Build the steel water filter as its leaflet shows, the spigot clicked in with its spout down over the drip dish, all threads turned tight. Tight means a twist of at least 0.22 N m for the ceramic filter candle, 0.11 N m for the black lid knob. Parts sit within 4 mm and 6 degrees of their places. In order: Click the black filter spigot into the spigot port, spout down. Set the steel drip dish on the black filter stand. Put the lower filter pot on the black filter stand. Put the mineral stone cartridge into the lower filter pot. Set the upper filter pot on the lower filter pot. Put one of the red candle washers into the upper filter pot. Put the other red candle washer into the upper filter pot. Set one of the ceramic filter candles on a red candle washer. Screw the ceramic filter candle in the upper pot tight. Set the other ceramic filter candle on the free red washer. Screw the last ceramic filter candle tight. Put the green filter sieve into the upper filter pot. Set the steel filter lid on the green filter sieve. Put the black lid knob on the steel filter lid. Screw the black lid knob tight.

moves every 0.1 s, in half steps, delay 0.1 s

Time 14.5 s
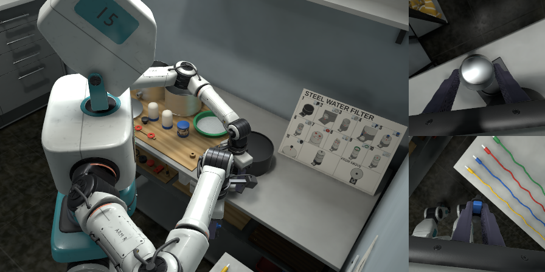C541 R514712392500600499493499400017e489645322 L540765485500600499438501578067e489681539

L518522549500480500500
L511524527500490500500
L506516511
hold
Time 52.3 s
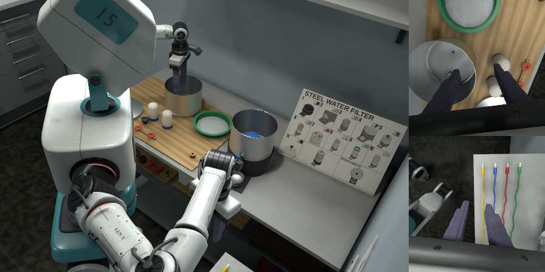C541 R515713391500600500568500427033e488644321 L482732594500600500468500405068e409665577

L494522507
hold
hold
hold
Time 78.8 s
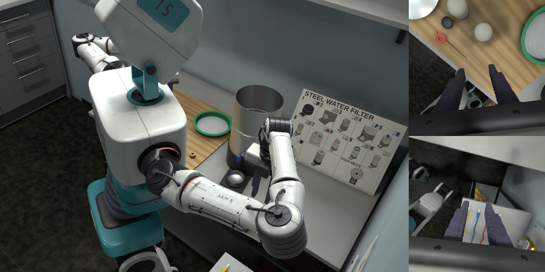C541 R552713424500600500584500445033e543644349 L465737560500600499597500526047e393673571

L416562529502480500500
L416562529502482500500
L420562530500482500500
L427558527500484502500e458500436
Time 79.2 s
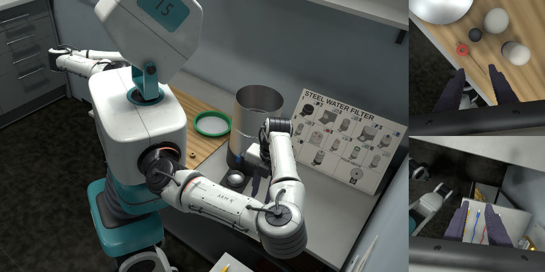C541 R552713424500600500584500445033e543644350 L447751567500600500592500540047e375678552

L449550518502488502500e478504461
L476538509502494500500e492504482
L491522502
hold
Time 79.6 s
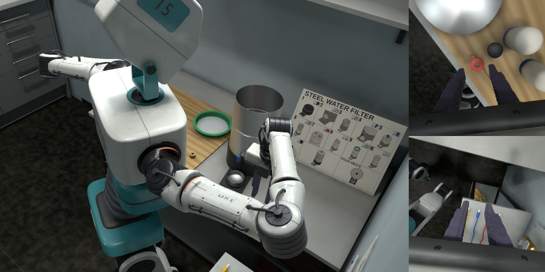C541 R552713424500600500584500445033e543644350 L437761570500600500588500547047e369679543

hold
hold
L502518502
L502536502
L502542500
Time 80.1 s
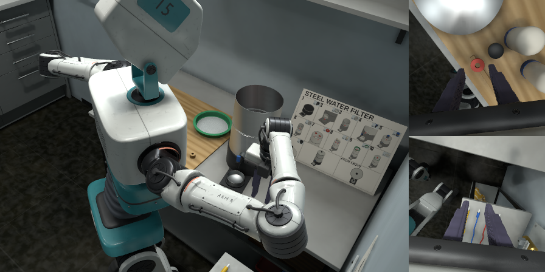C541 R552713424500600500584500446033e543644350 L437765570500600500589500547047e370679544

L502540500e508512510
L502532498
L500522498
L500512500
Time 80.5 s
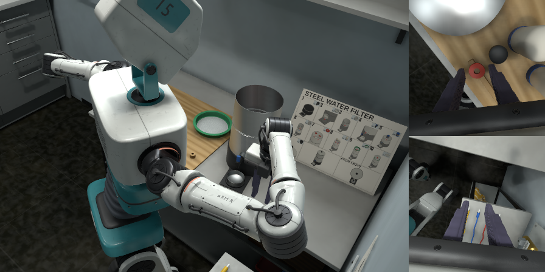C541 R552713424500600500584500446033e543644350 L438773570500600500588500547047e371680546

hold
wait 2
L500500500500500500460
L500500500500500500460
L500500500500500500460
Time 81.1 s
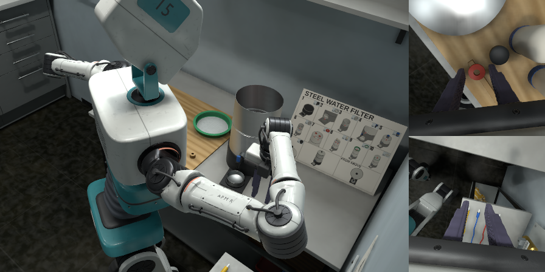C541 R552713424500600500584500445033e543644350 L438774570500600500588500547047e371680546

L500500500500500500460
L500500500500500500490
L500500500500500500490
L500500500500500500490
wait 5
L507476497500502500500
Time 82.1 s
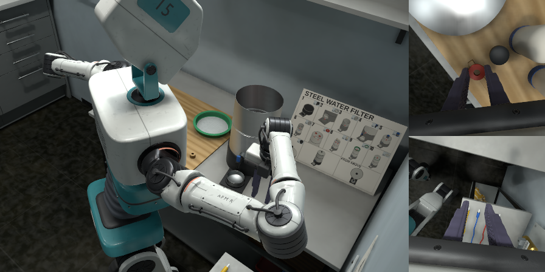C541 R552713424500600500584500446033e543644350 L438774570500600500588500547031e371680546

L518452494500504500500
L542440486500512500500e515498524
L568434480500520500500e534502550
L579430476500524502500e548494572
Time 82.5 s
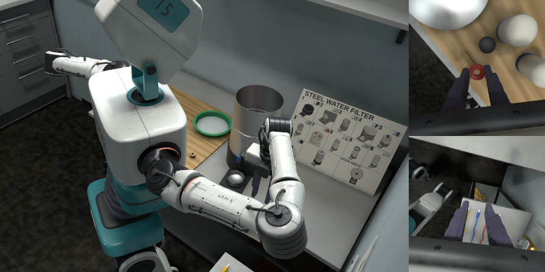C541 R552713424500600500584500445033e543644350 L445763568500600501591500541031e372679548

L579428474498524502500e560494576
L579428474498524500500
L581428474500524500500
L579430474500524500500
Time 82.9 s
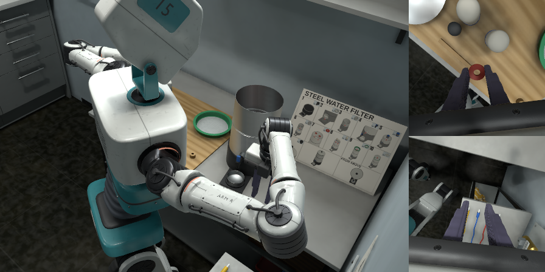C541 R552713424500600500584500446033e543644350 L465745562499600501598500520031e390676569

L579430474498524500500
L579428474498524500500
L581428474498526500500
L581430474498526498500
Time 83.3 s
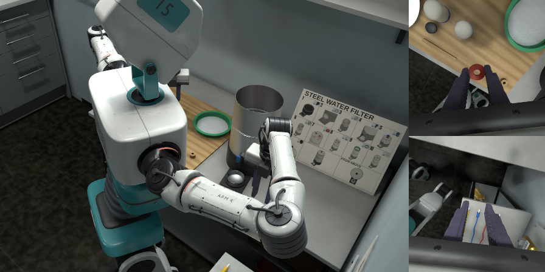C541 R552713424500600500584500446033e543644350 L480730557499600501600501504031e407668579

L579430474500524498500
L579428474500524500500e594432510
L581428474498524500500
L581428476498524498500
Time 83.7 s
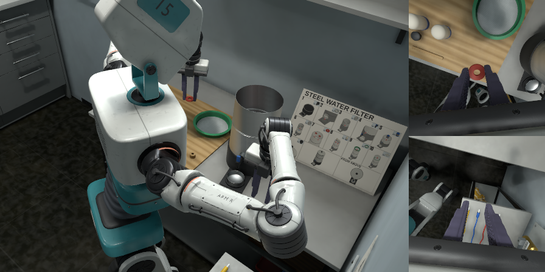C541 R552713424500600500584500446033e543644350 L498714551499600501599501484030e429654584

L579428476500524498500
L579428474500524498500
L579430474500524500500
L579432474500524500500
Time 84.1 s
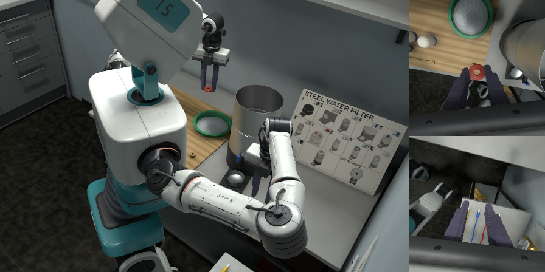C541 R552713424500600500584500446033e543644350 L516698545500600500594501466030e448642581

L579438476500524498500
L587456474500526498500
L596476469500528498500
L595492469500528498500
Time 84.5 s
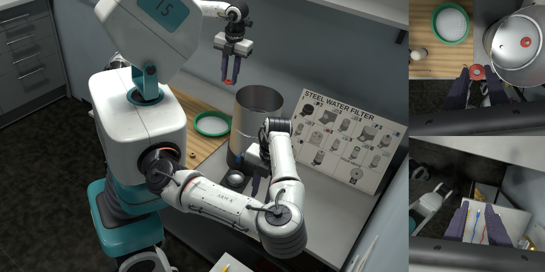C541 R552713424500600500584500446033e543644350 L535686539499600500585501448030e467634573

L585504473500526498500e569496453
L563528483500520498500e547506469
L539556490500512498500
L519582498
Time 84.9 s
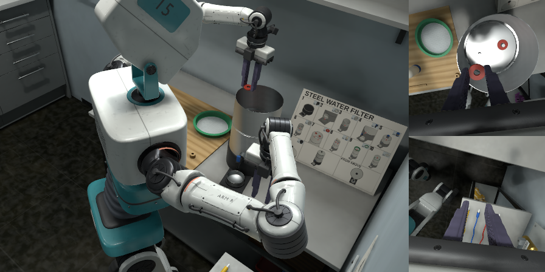C541 R552713424500600500584500446033e543644350 L552692533499600500575501433030e484635562

L506600499500502498500
L500604500
L498598502
L500576500
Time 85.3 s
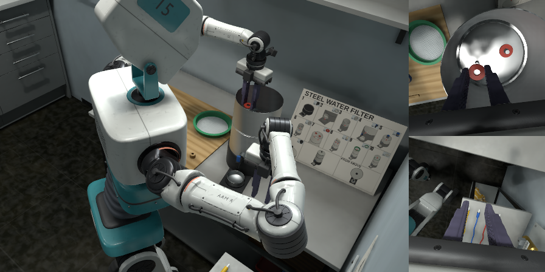C541 R552713424500600500584500446033e543644350 L552714533500600501574501433030e485645566

L500550500
L500524500
hold
hold
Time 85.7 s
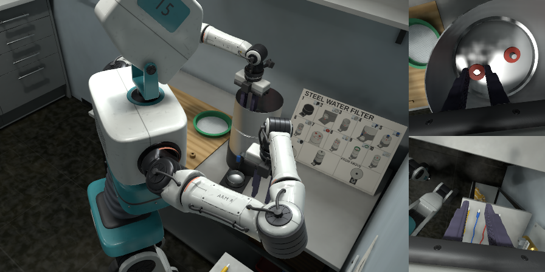C541 R552713424500600500584500445033e543644350 L552721533500600501574501433030e485648566

hold
L500502500
L498506500
L498510500
L498510500
L500510500
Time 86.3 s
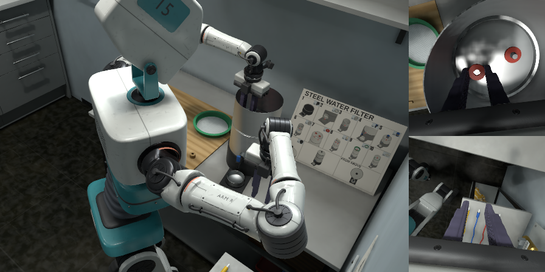C541 R552713424500600500584500445033e543644350 L552722533500600500574500433030e485649567

L500510500500500498500
L500510500
L500510500
L500510500
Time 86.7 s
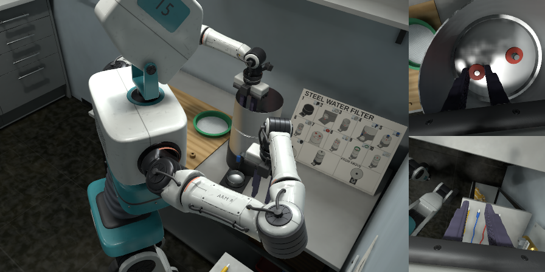C541 R552713424500600500584500446033e543644350 L552724533501600501574500433030e485649567

L500508500
L500508500
L500506500
L500504500
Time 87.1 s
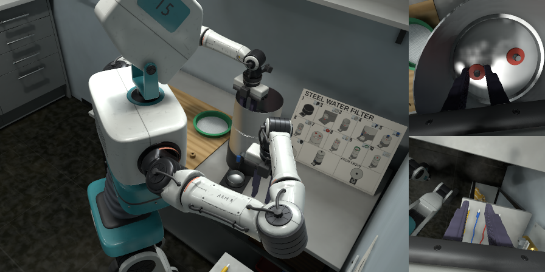C541 R552713424500600500584500446033e543644350 L552726533501600501574500433030e485651567

hold
hold
L500500500500500500512
hold
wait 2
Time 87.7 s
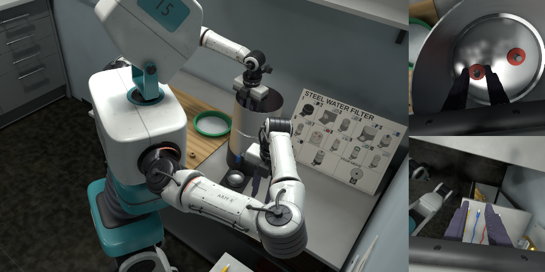C541 R552713424500600500584500446033e543644350 L552727533501600501574500433037e485651567

hold
hold
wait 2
L500476500
L500448500
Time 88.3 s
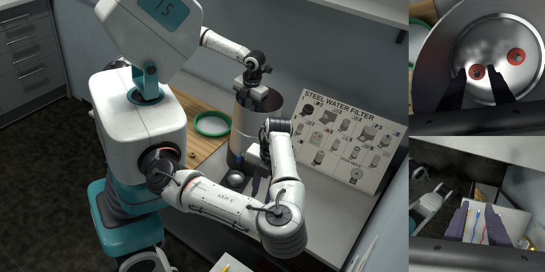C541 R552713424500600500584500445033e543644350 L552726533500600501574500433042e485651567

L500422500e493462492
L500406500e494454489
L500398500e495454485
L500396500
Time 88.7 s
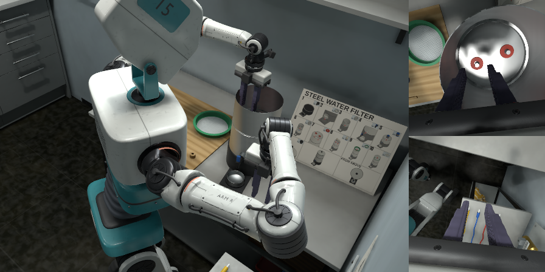C541 R552713424500600500584500445033e543644350 L552708533501600501574500433042e484643566

L496404501
L489416506
L470442518500498502500
L451466528500496502500
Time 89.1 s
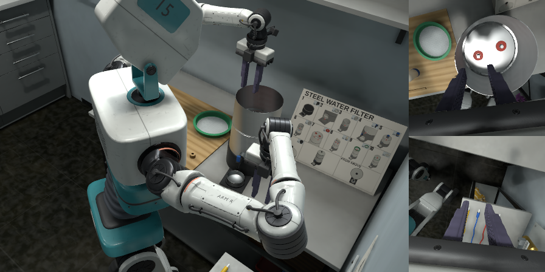C541 R552713424500600500584500445033e543644350 L550688534501600500574500433042e482635563

L430492540500494500500
L417510546500494500500
L414520547500496502500
L417526546500496502500
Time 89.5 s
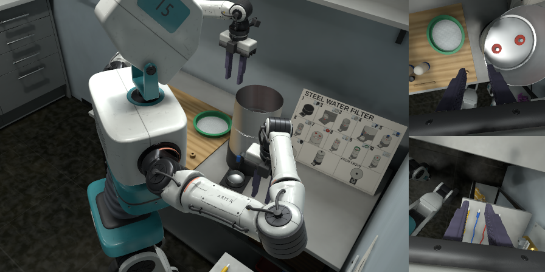C541 R552713424500600500584500446033e543644350 L532687544501600500577499436042e464636574

L424544541500496502500
L428562540500496502500
L429570538500494502500e423538527
L431570538
